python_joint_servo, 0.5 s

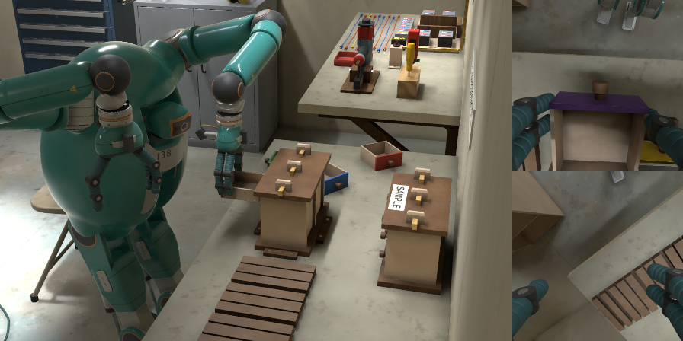R joints 103 108 -75 103 111 -103 -44, 352 -464 284, 1 0 -100, 42 91 0, 98, tips 0 -58 146, 12 56 147, -12 57 147. L joints 118 25 -89 93 110 -76 9, 371 -86 143, 0 0 -100, -17 98 0, 82, tips 0 51 146, 12 -48 147, -12 -49 147. Torso joints 479. Base. Camera 1092 -1368 885, -41 80 -44, 90 45 -2
right.servo_j([1.795, 1.881, -1.302, 1.799, 1.943, -1.801, -0.771])
right.gripper.move(0.098)
right.move_thumb(0.000, -0.058, 0.146)
right.move_index(0.012, 0.056, 0.147)
right.move_middle(-0.012, 0.057, 0.147)
left.servo_j([2.057, 0.436, -1.553, 1.627, 1.914, -1.320, 0.151])
left.gripper.move(0.082)
left.move_thumb(0.000, 0.051, 0.146)
left.move_index(0.012, -0.048, 0.147)
left.move_middle(-0.012, -0.049, 0.147)
torso.move(0.479)
base.move(0.000, 0.000, 0.000)

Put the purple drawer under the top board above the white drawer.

right.move_index(0.012, 0.056, 0.146)
left.servo_j([2.031, 0.436, -1.552, 1.539, 1.908, -1.347, 0.065])
left.gripper.move(0.068)
left.move_thumb(0.000, 0.018, 0.141)
left.move_index(0.012, -0.022, 0.144)
left.move_middle(-0.012, -0.022, 0.144)
